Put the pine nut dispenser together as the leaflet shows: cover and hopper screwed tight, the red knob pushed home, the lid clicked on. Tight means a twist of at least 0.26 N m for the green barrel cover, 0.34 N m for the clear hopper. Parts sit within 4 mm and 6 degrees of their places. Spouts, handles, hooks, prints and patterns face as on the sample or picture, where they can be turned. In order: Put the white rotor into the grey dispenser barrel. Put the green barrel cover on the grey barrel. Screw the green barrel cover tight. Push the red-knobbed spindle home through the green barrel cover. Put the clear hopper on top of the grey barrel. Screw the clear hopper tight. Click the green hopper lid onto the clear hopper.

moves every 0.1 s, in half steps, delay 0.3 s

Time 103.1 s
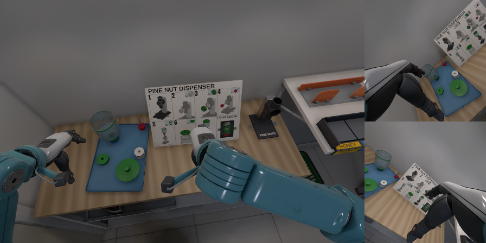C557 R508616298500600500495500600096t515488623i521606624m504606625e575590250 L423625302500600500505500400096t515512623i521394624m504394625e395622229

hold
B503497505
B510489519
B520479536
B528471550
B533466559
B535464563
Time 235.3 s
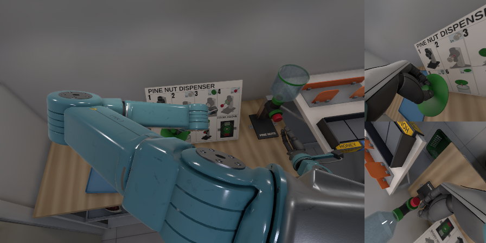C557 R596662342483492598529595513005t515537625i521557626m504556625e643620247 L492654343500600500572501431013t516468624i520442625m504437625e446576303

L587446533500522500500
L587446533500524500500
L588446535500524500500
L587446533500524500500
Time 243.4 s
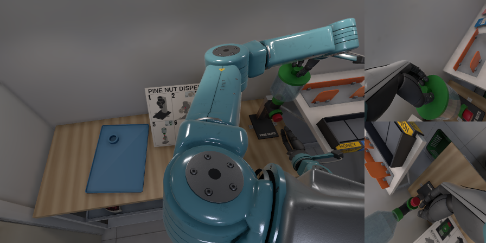C557 R596662342483492598529595513005t515537625i521557626m504556625e643620247 L599618378500600504480504402034t514474623i521424625m503427625e523575332

L489496502t500503501
L494496501498500501500t498496500
Lt497494499
hold
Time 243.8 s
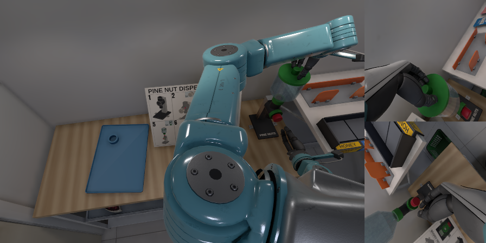C557 R596662342483492598529595513005t515537625i521557626m504556625e643620247 L598618377500600501480501402039t518483625i521429625m504429625e522575332

Lt499495499i500502500m500502500
Lt499495500i500504500m500504500
Lt500496500m500504500
Lt500496500i500504500m500504500
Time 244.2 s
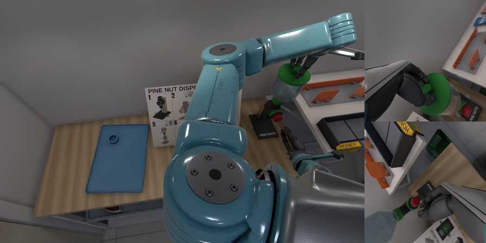C557 R596662342483492598529595513005t515537625i521557626m504556625e643620247 L597617378500600500480500402035t516479624i521429625m504429625e522574332

Lt500496500i500504500m500504500
Lt500496500i500504500m500504500
Lt500496500i500504500m500504500
Lt500501500i500504500m500504500
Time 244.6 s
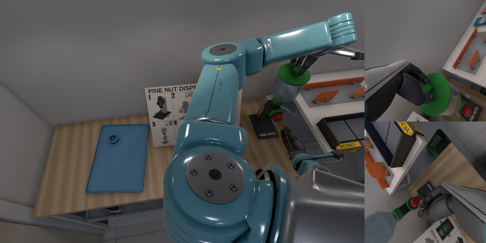C557 R596662342483492598529595513005t515537625i521557626m504556625e643620247 L597617378500600500480500402025t515474624i521433625m504433625e522574332

Li500499500m500504500
Lt500494498i500503499m500501499
Lt501482495i499509497m500503498
Lt502478493i499513496m500504498
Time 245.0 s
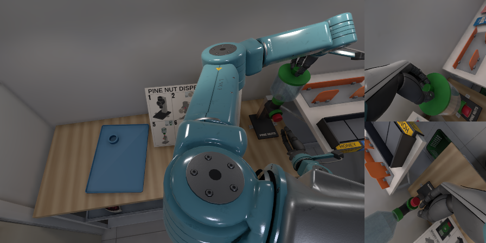C557 R596662342483492598529595513005t515537625i521557626m504556625e643620247 L597617378500600500480500402019t515472625i521437625m504438625e522574332

Lt502480494m500505498
L501496502t502480494m501506498
L498494501
L498492501t502479493i499513495
L501490502t502477492i499515495m500507497
